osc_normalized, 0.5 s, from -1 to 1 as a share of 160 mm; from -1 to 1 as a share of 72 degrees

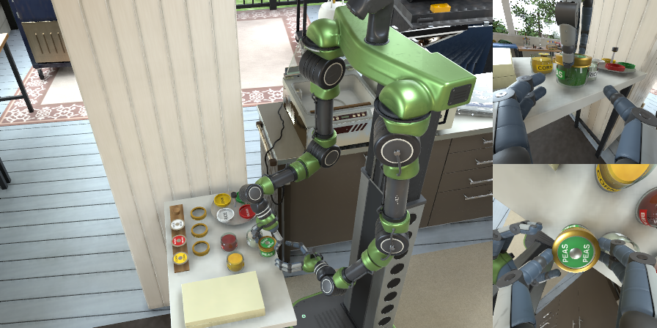R 344 -91 940, 2 0 -100, 58 -81 1, 63, tips 0 -39 145, 12 40 146, -12 41 146. L 293 -50 899, 71 -70 0, -70 -71 0, 87, tips 0 53 145, 12 -52 146, -12 -52 146. Base. Camera 764 1060 2336, -23 -74 -63, -94 33 -5

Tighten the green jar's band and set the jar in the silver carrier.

[-0.027, -0.014, -0.004, -0.005, 0.005, 0.122, 0.23, 0.000, 0.000, 0.000, 0.000, 0.000, 0.000, 0.000, 0.000, 0.000, 0.210, -0.210, 0.000, 0.000, 0.000, 0.000, -0.39, 0.000, 0.000, 0.000, 0.000, 0.000, 0.000, 0.000, 0.000, 0.000, 0.000, 0.000, 0.000]
